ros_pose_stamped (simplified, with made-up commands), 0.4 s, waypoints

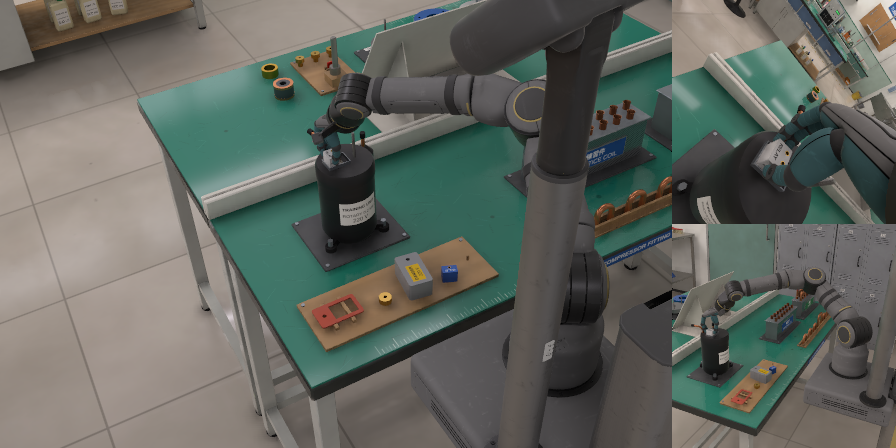R 623 93 205, 1 -2 -100, 100 1 1, 24, tips 12 21 104, 19 57 105, 5 57 104. Base. Camera -506 585 1099, 69 -30 -66, -45 -89 -7
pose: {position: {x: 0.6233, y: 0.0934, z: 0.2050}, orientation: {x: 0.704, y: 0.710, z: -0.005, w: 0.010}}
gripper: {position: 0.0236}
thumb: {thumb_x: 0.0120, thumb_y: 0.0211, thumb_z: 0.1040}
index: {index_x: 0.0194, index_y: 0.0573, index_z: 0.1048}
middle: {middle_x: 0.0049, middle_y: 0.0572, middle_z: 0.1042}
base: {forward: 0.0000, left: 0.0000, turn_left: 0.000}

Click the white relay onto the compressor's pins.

pose: {position: {x: 0.6237, y: 0.0927, z: 0.2058}, orientation: {x: 0.704, y: 0.710, z: -0.005, w: 0.005}}
gripper: {position: 0.0260}
thumb: {thumb_x: 0.0122, thumb_y: 0.0194, thumb_z: 0.1042}
index: {index_x: 0.0193, index_y: 0.0592, index_z: 0.1050}
middle: {middle_x: 0.0051, middle_y: 0.0591, middle_z: 0.1047}
